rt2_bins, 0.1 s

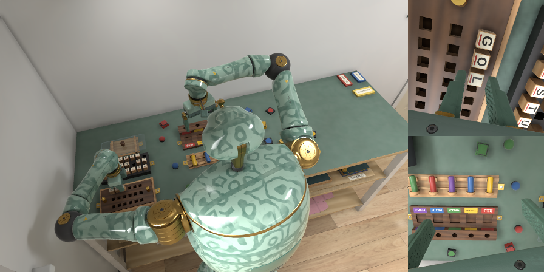R 410 -37 319, 0 0 -100, 0 100 0, 110. L 473 355 60, 1 1 -100, 97 -24 1, 26. Base. Camera -276 251 1140, 58 -25 -77, -46 -88 -6

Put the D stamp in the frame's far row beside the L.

0 128 128 128 128 128 128 0 138 125 131 128 128 128 194 128 128 128
